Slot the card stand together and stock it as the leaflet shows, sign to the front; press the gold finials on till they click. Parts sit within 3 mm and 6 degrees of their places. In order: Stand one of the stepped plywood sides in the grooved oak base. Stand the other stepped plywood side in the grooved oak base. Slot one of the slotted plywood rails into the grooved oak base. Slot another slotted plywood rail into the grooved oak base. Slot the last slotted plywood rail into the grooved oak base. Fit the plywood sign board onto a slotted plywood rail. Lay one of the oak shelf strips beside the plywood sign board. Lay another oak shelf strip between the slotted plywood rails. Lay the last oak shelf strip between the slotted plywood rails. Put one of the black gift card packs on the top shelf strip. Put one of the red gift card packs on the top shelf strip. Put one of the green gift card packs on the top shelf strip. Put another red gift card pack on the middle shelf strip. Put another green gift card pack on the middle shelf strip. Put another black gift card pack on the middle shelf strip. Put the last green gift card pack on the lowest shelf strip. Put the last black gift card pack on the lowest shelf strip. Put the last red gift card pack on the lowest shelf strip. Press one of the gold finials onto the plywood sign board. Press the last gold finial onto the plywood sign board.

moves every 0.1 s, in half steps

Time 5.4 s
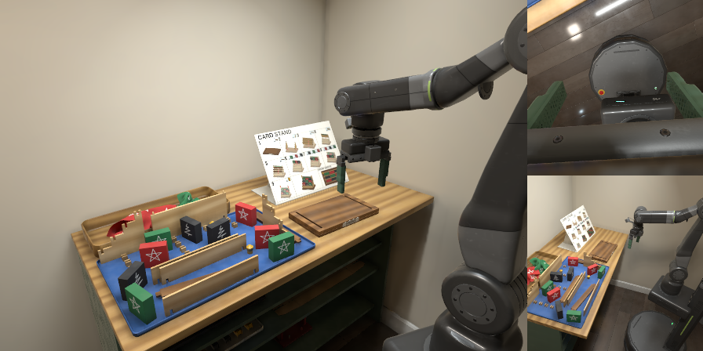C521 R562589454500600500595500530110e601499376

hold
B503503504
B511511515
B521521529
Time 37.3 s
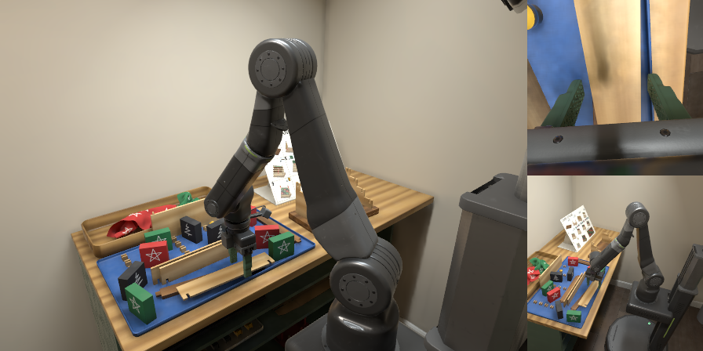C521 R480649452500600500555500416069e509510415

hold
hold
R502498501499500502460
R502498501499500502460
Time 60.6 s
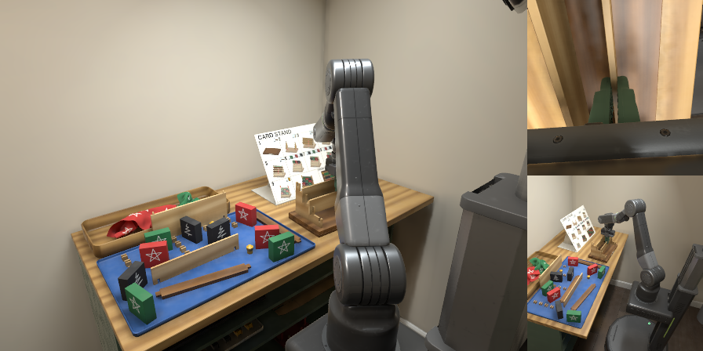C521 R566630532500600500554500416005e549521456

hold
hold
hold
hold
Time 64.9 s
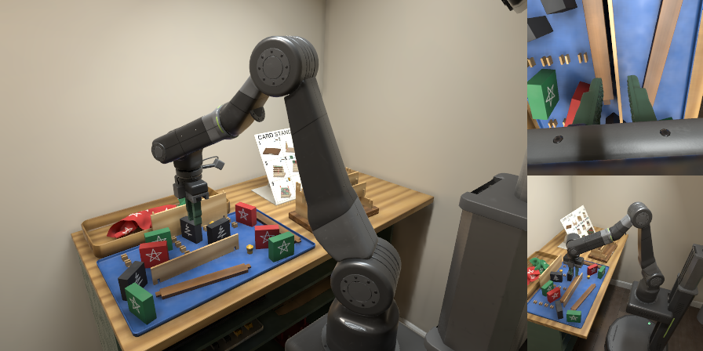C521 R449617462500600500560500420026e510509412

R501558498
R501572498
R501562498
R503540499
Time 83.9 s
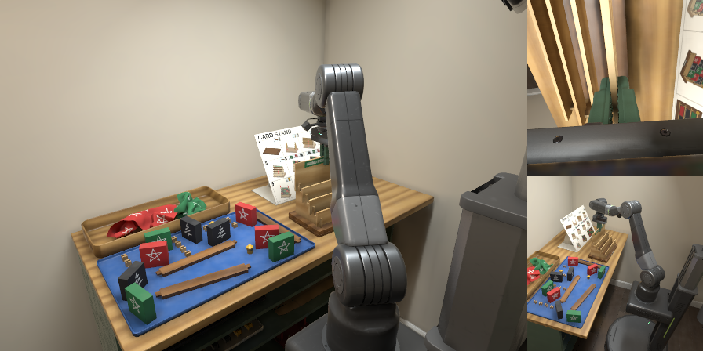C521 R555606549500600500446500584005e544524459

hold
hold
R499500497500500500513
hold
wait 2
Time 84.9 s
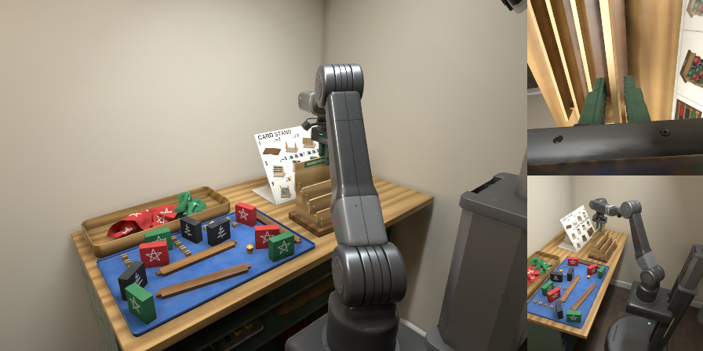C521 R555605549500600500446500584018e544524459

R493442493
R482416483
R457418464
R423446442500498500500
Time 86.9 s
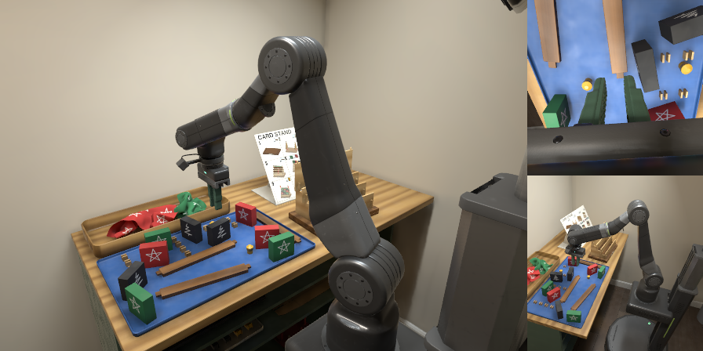C521 R459615478501600501441500581018e514509418

R403544426499498502500
R402546428
R403550429499498502500
R404552427
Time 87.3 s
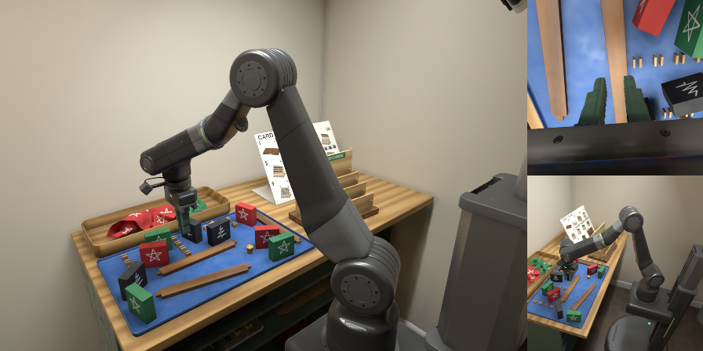C521 R438625462501600500440500580018e501514415

R411554431
R420554440499498502500
R441550456
R466540475
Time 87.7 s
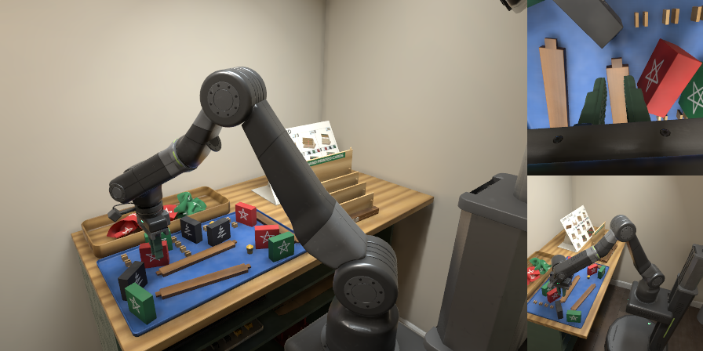C521 R422637450501600500440500580018e487522412

R486526488
hold
hold
hold
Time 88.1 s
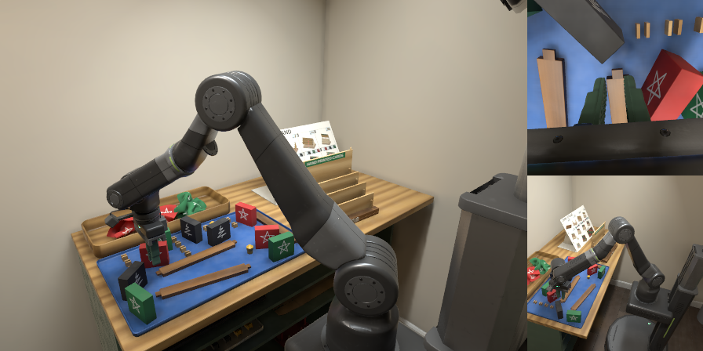C521 R421639450500600500440500580018e484524412

hold
hold
R505500503
hold
hold
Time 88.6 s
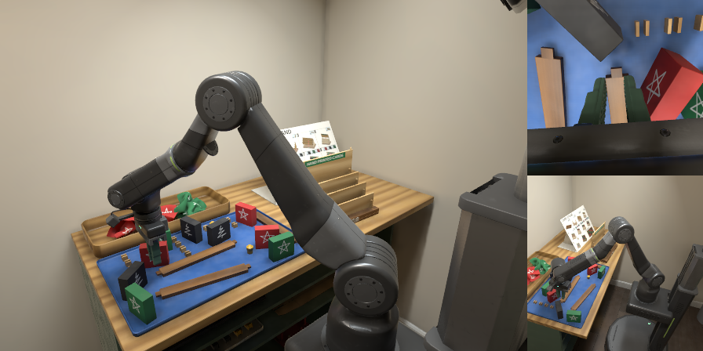C521 R422639450500600500440500580018e484524412

hold
R503510499500500500507
R502526501
R500542500
R500548500
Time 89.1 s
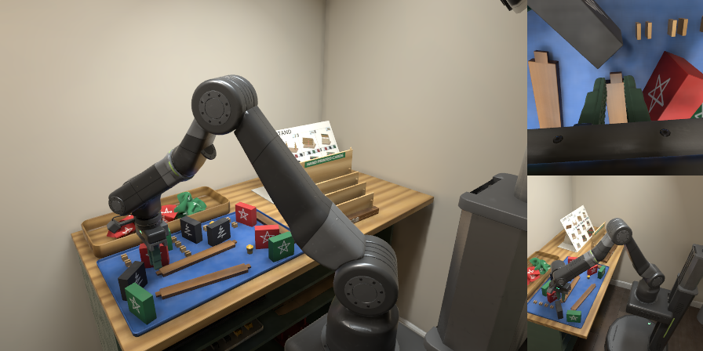C521 R421645450500600500440500580018e482526413

R503540499
R503526499
R503512499
hold
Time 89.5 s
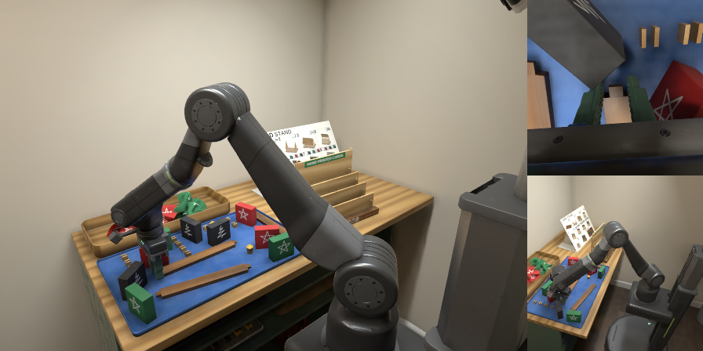C521 R421651450500600500440500580025e478529414

hold
hold
R500500500
hold
hold
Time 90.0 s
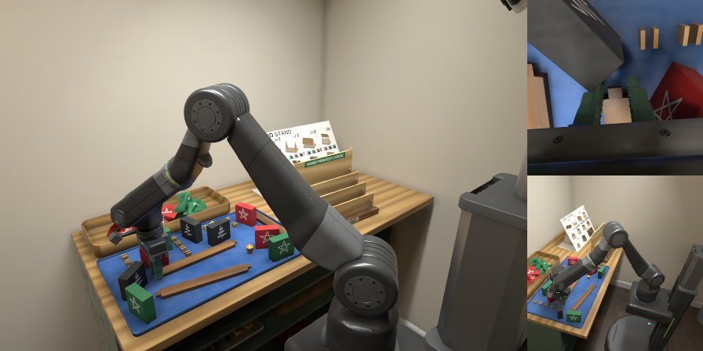C521 R421652450500600500440500580025e478529414

hold
R503498499502500501474
hold
R503498499500500500500
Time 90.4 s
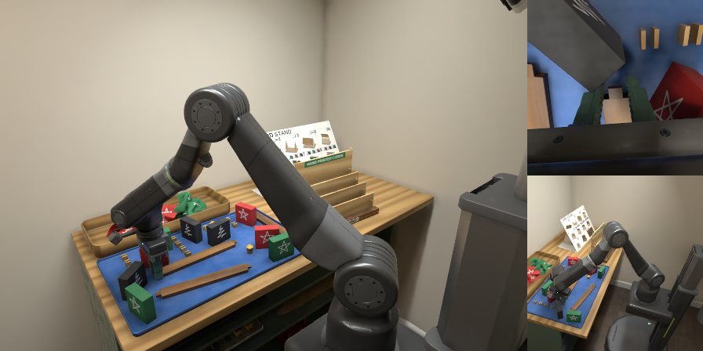C521 R421652450500600500440500580025e478529414

hold
hold
hold
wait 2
R503486499
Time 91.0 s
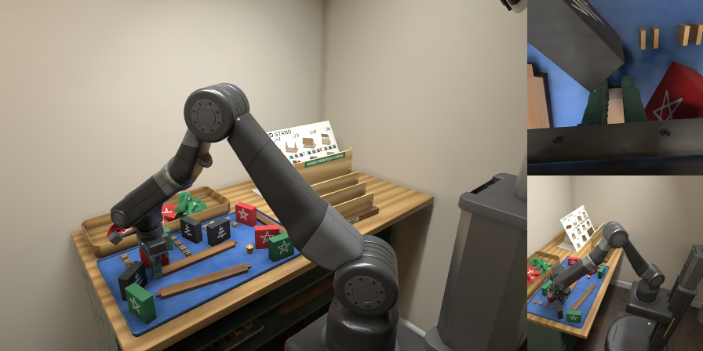C521 R421652450500600500440500580014e478529414

R503468499
R504440501
R509410504
R518386512
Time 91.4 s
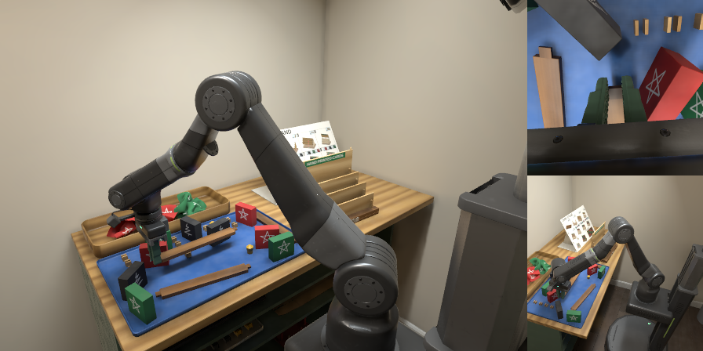C521 R422636451500600500440500580014e484524412

R530378520
R545382530501502503500
R559388537
R571398545501502503500
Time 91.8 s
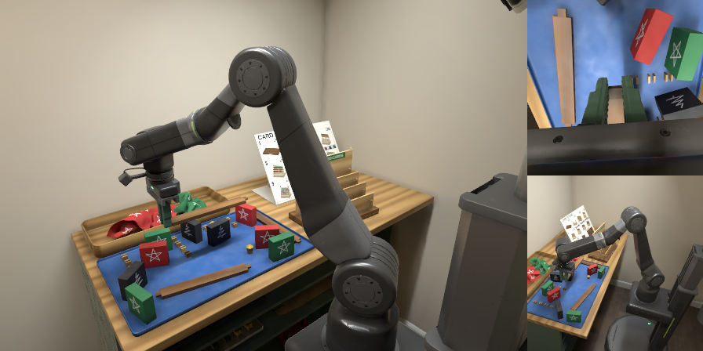C521 R432612458498600500440498580014e500513411

R578408552
R585418556502502501500
R592426561502502504500
R597436564502502504500
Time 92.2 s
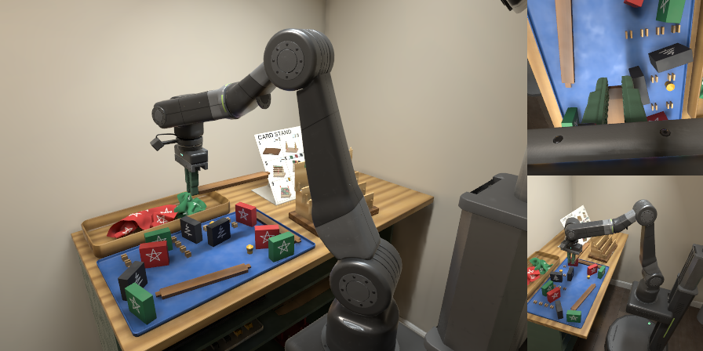C521 R451595470494600501442496581014e516506410

R600442566502502504500
R599450568
R602456567503502502500
R602460570502504504500
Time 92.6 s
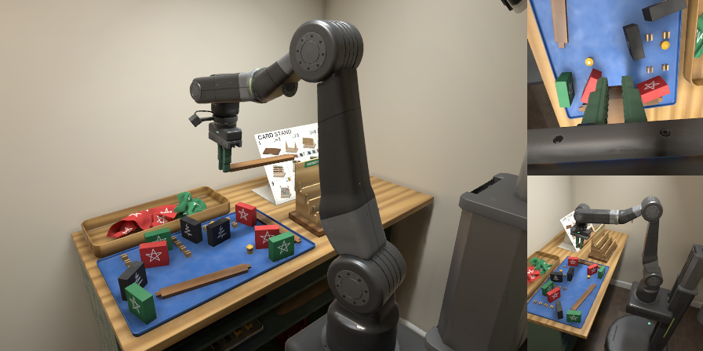C521 R473584485491600502443493582014e528503410

R605464570502504504500
R606468572
R607474571503502502500
R607482573502502504500
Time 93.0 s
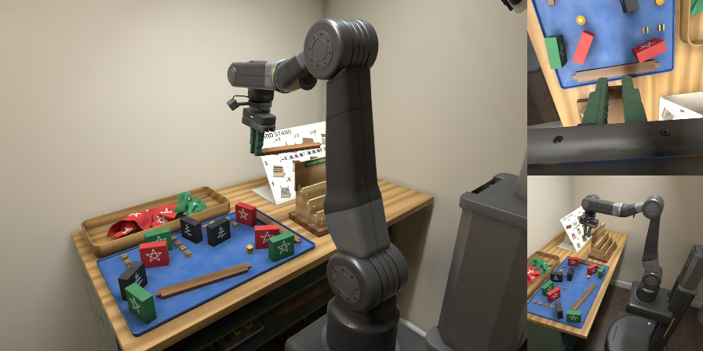C521 R495578501488599503445490583014e535503413

R608490572502502504500
R607504573502504504500
R606520572503504502500
R596544566503502502500
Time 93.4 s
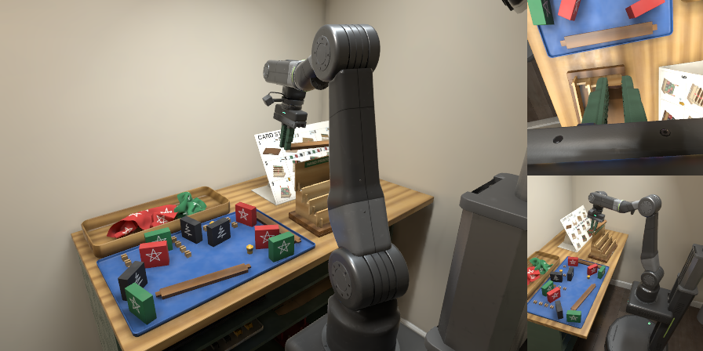C521 R518580517485599505447488584014e538504422

R583570555503502502500
R563586542502502501500
R538590525
R517576511
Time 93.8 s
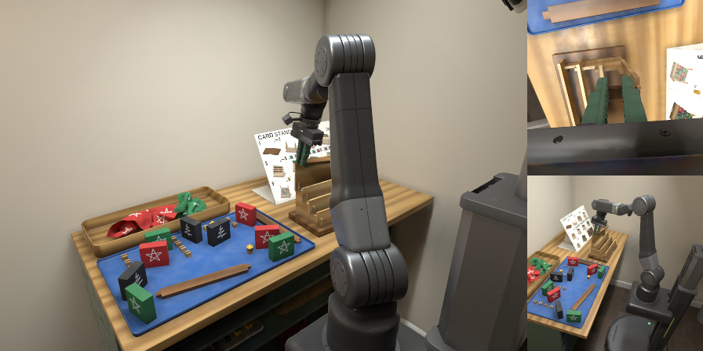C521 R530598525483598505448487584014e541508433

R504556501
R501532498
hold
R499500497
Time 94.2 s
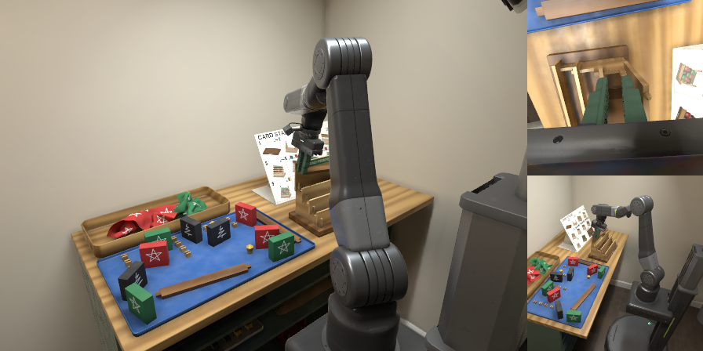C521 R531605525483598505448487584014e540510437

hold
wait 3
R499498494
hold
R498498496
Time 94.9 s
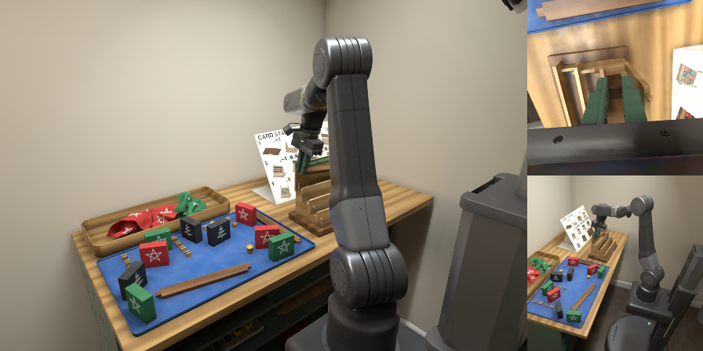C521 R530604525483598505448487584014e540510436

hold
hold
R497502501501500503500
R492506504499498504500
R494510506499498502500
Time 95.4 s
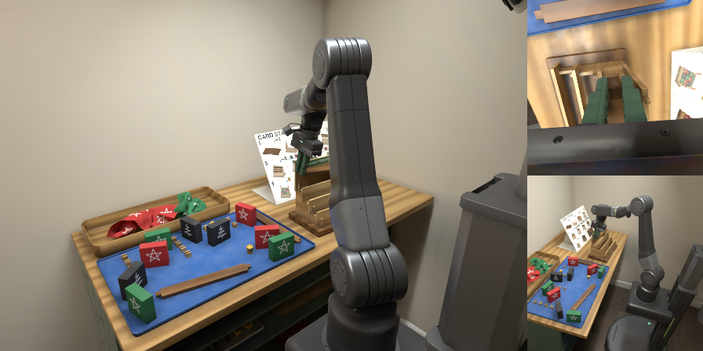C521 R529605525482598505448486584014e540510437

R496514502
R498516499500500500500
R499518497
R499518497
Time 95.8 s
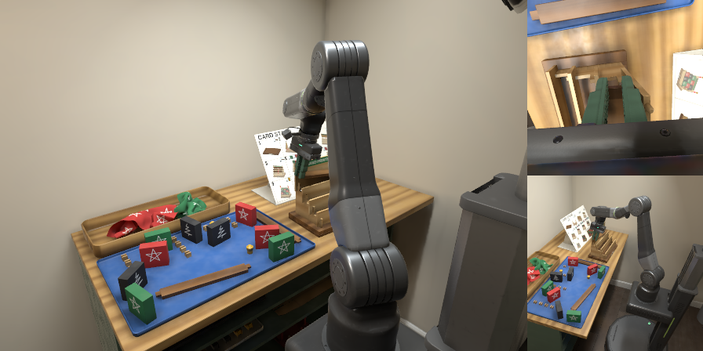C521 R529609526481598504448486584014e540511439

R499518497
R499518497
R499516497
R499516497
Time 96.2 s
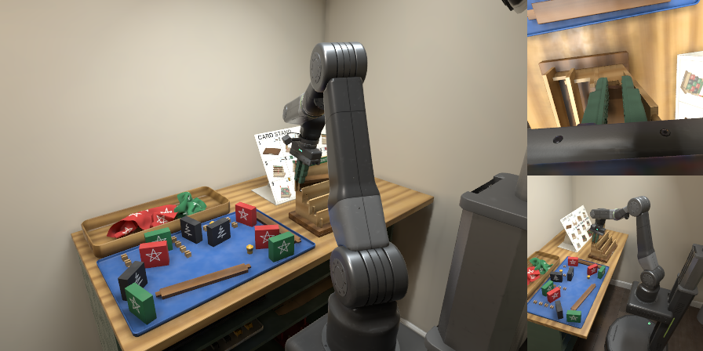C521 R529613526481598504447486584014e539512441

R499514497
R501508498
hold
R499498497
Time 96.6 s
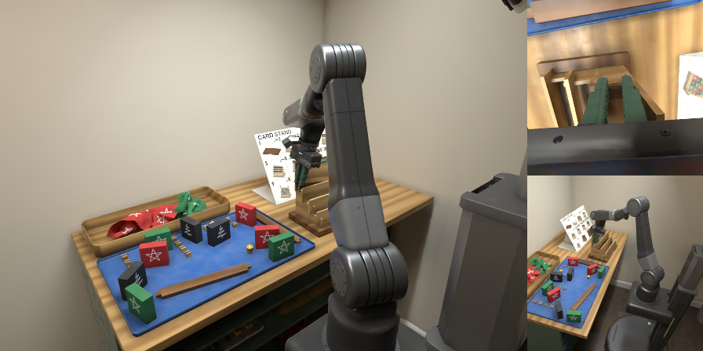C521 R529616526482598504447486584014e539513442

hold
hold
R499498497500500500510
R499498497500500500504
hold
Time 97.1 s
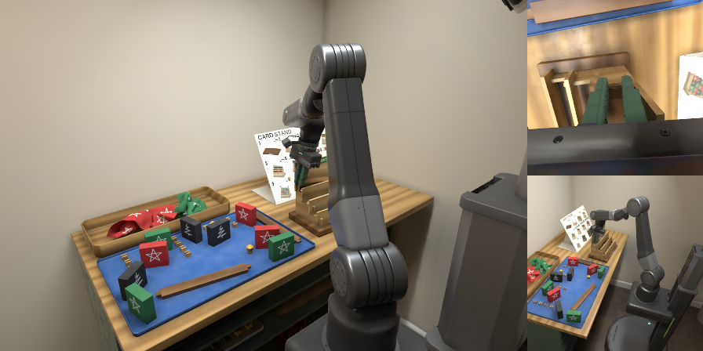C521 R529616526482598504448487584022e539513442

hold
R502498497
hold
hold
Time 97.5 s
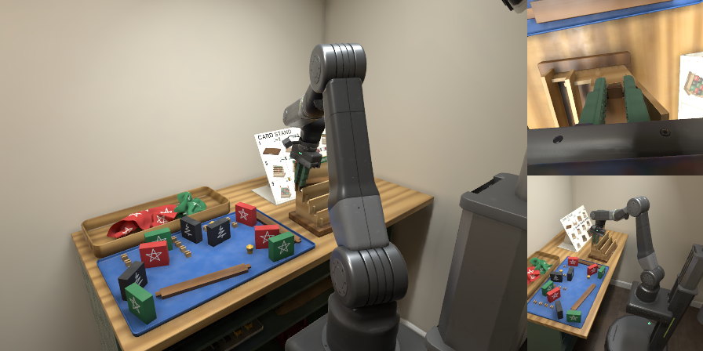C521 R529616526482598504447487584018e539513442

R499492497
R502486497
R502484497
R502486497
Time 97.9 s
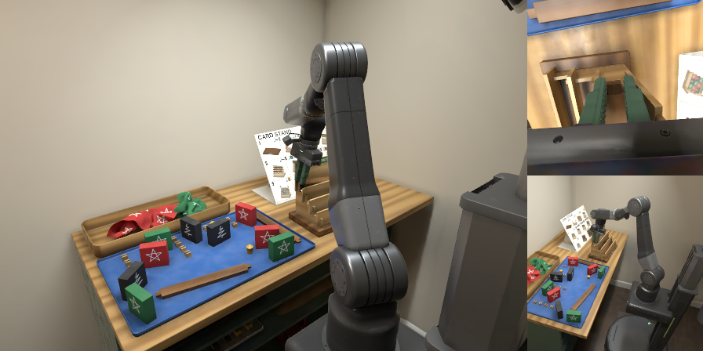C521 R529613526482598504447487584018e540512441

hold
R501496498
hold
hold
R494498491502500487482
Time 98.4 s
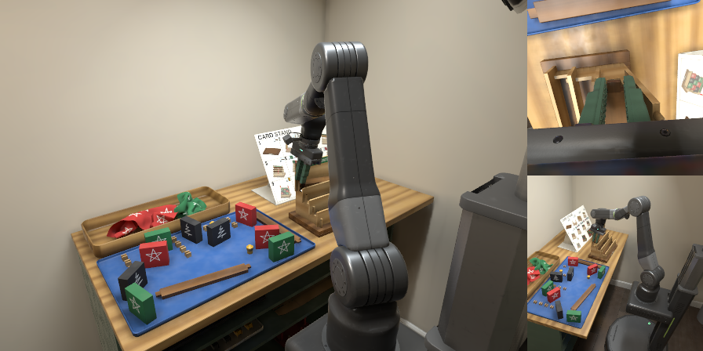C521 R530613526482598504447487584018e540512441

R486498486505500470500
R477498480509500453500
R477500480515502441500
R486510488526502436500
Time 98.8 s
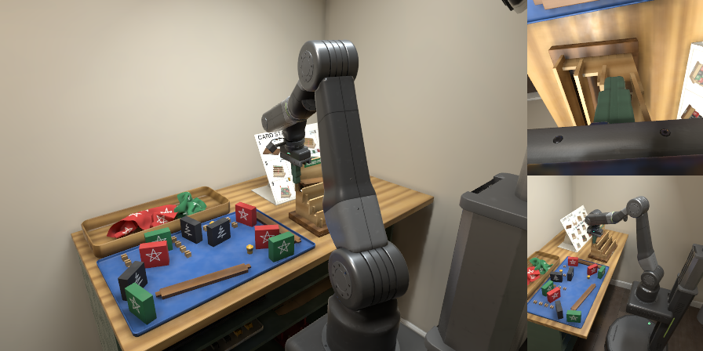C521 R526613522513599511446498584000e532511436

R499518497535502437500
R506522502541500438500
R504522501542498437500
R503520499541498438500
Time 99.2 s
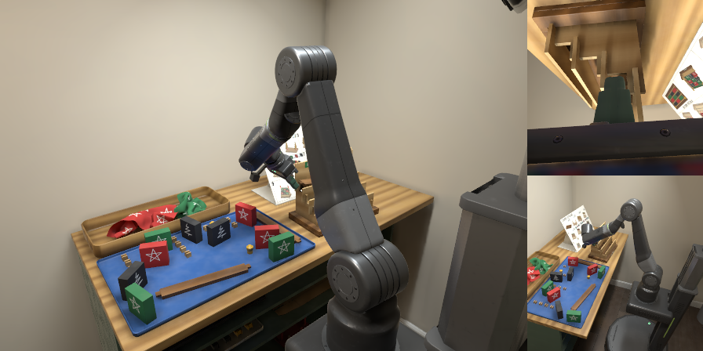C521 R526617522556575535446501584000e520514438

R503516502536500445500
R510508507527500463500
R518502512515500481500
R526496512506500492500
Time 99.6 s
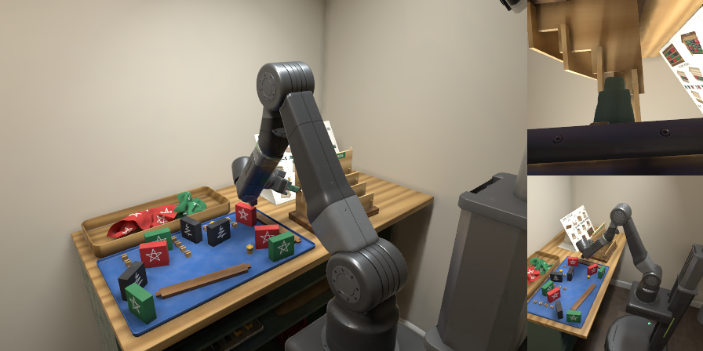C521 R528620524574548548446499584000e512522445

R522494510
R513490506
R504486501
R501488498
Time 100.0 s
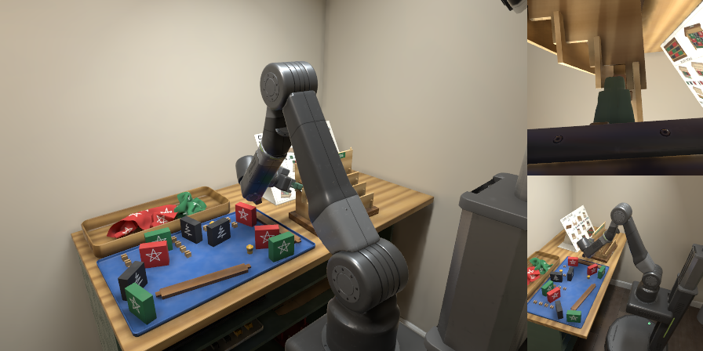C521 R531618526574547548446500584000e514521446

hold
hold
hold
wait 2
R503500499
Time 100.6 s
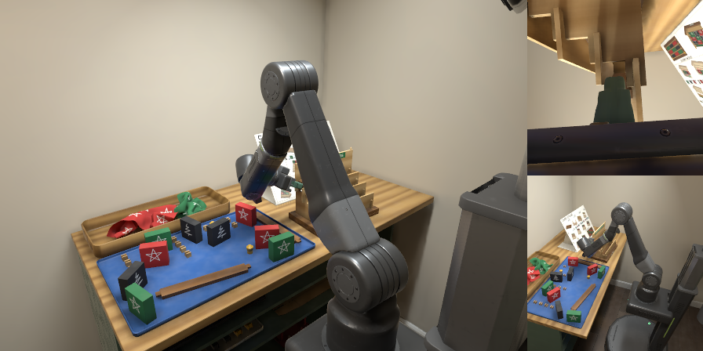C521 R531617526574547548446500584000e514521445

hold
hold
hold
R503498499
R505500503
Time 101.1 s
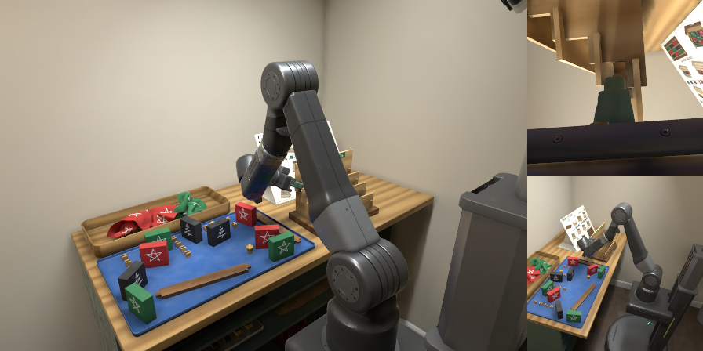C521 R531618526574547548446500584000e514521446

R505504503
R503508502
R501510498
R499514497
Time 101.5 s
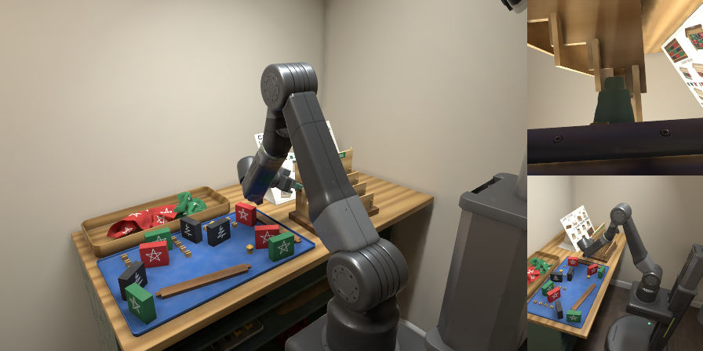C521 R532620527574547548446500584000e514522447

R499516497
R499516497
R499514497
R499514497
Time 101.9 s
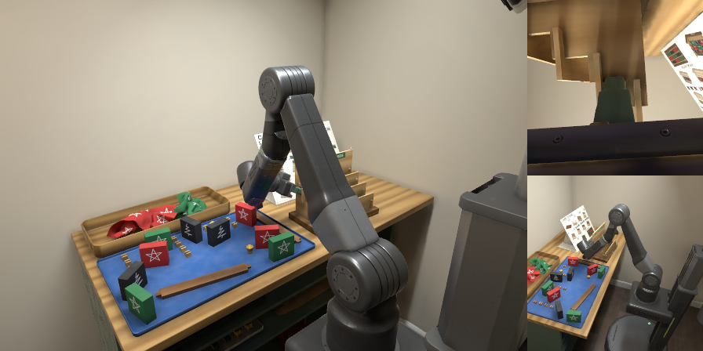C521 R531623526574547548446500584000e513524449

R498512496
R496510495
R495510497
R496510495
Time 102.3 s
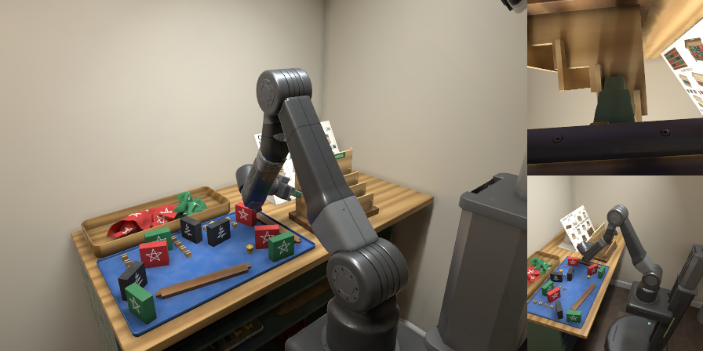C521 R530626526574547548446500584000e511525450

R494508494
R493506493
R489502491
R488500489
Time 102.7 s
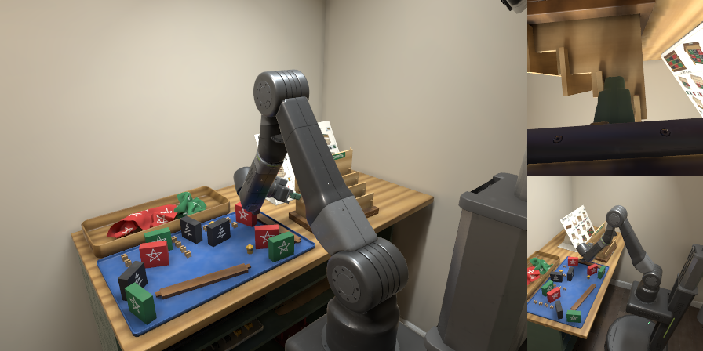C521 R528627525574547548446500584000e510526450

R491498492
hold
hold
hold
R497490498492500512526
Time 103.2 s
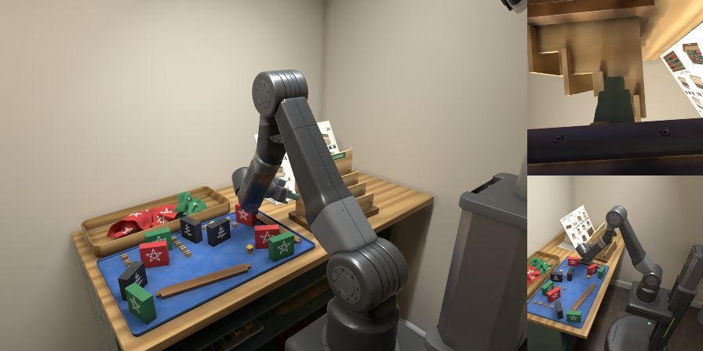C521 R527627524574547548446500584000e509526450

R494480494483500525500
R492462490472500542500
R487450487461500558500
R481440482456502569500
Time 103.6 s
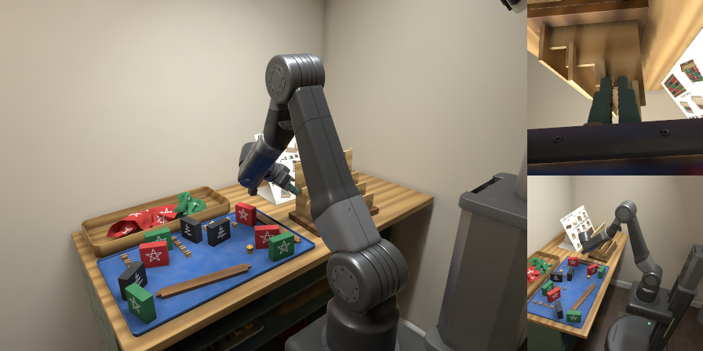C521 R526620522556575535446501584017e519516439

R476438482455500571500
R469450477463500559500
R462466470473500544500
R445492449483502525500
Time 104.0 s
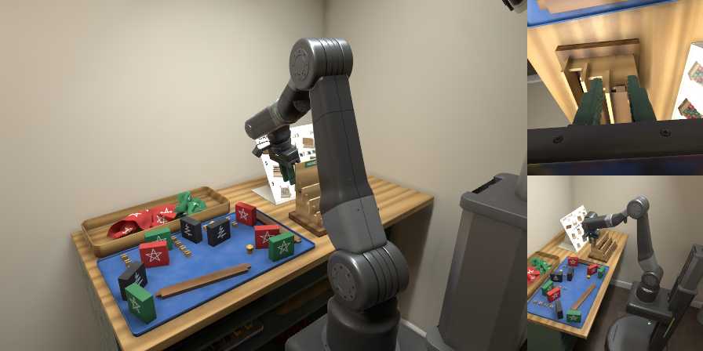C521 R519610518518598512446499584026e529509432

R428514428492502512500
R414528412495502504500
R409530406497504505500
R407532405497504505500
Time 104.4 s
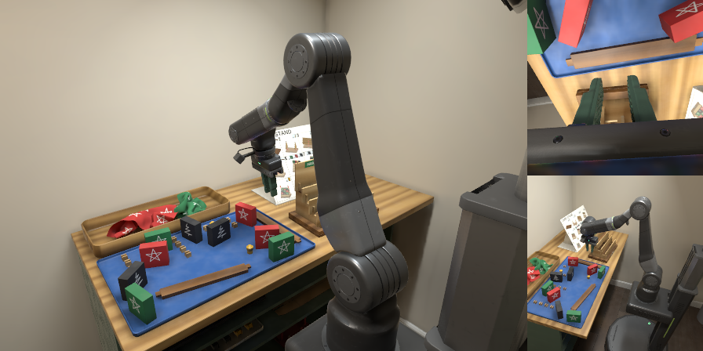C521 R501615501512599508447499585026e525507424

R409530406497504505500
R408530408497504505500
R409530406497504505500
R406530407497504505500
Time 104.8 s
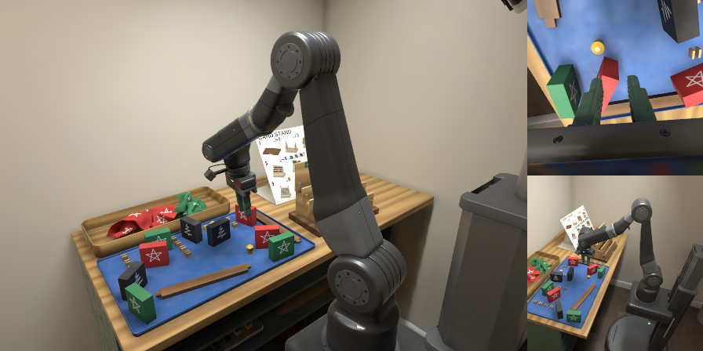C521 R481621481509599506450499586026e519507418

R406530407497504505500
R408532408497504505500
R408532408497504505500
R408530408497504505500
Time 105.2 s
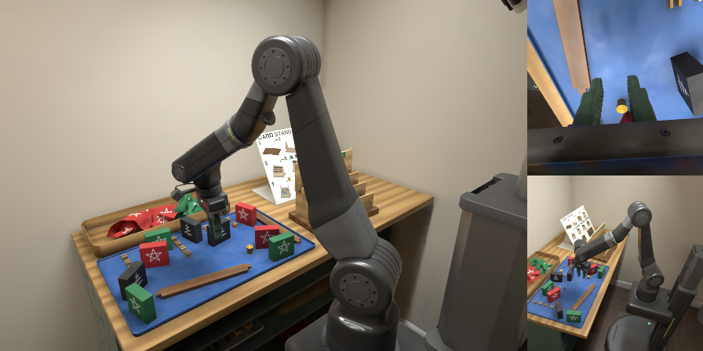C521 R461628461506600504452500588026e510509412

R408530408497504505500
R408532408497504505500
R407532409497504505500
R412528415497504505500
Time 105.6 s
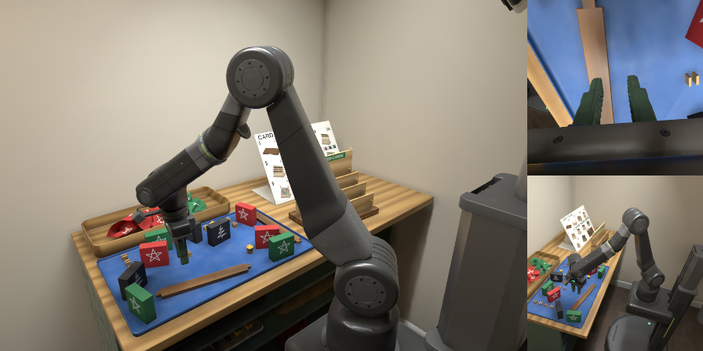C521 R440635441503600502455500589026e498513406

R424524423497504505500
R444518444
R466512465499502504500
R484504485
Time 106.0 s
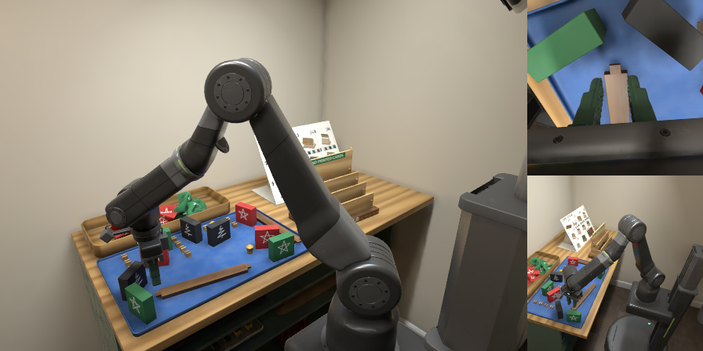C521 R427639428501600501457500590026e490518401

R496500495499500502500
hold
hold
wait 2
R503500502
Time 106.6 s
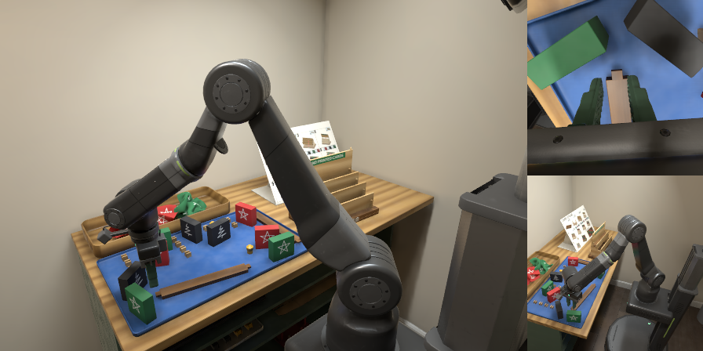C521 R427639428500600500457500590026e489518401

hold
R504498501
hold
hold
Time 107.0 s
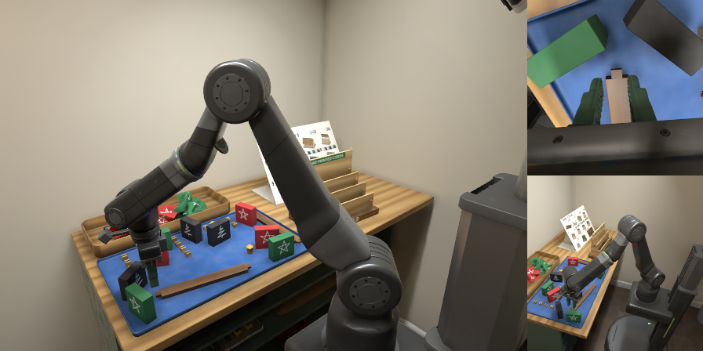C521 R427639428500600500457500590026e490518401

R502512501
R502528501
R504542501
R504546501
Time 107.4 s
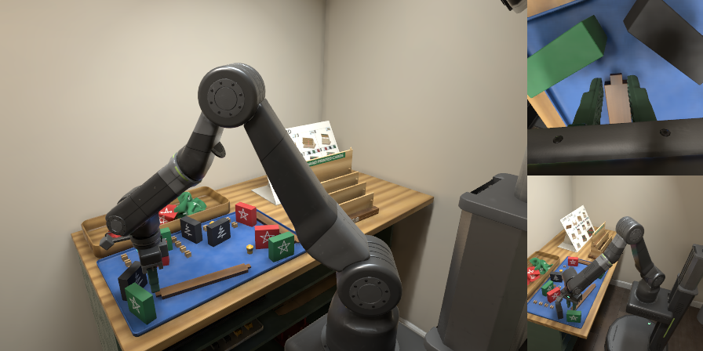C521 R427645428500600500457500590026e486520401

R503540502
R502526501
R503512499
hold
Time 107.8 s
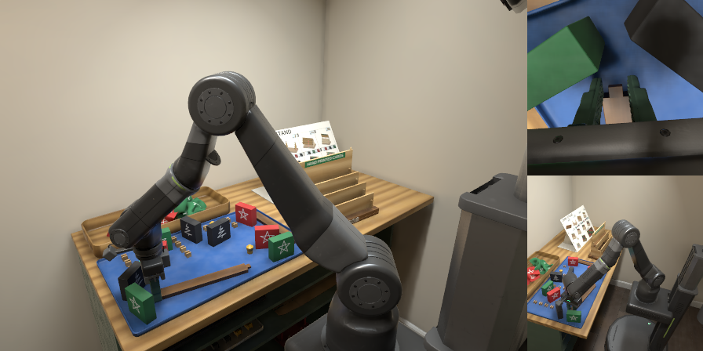C521 R427651428500600500457500590026e483523402

hold
hold
R503498499500500500474
hold
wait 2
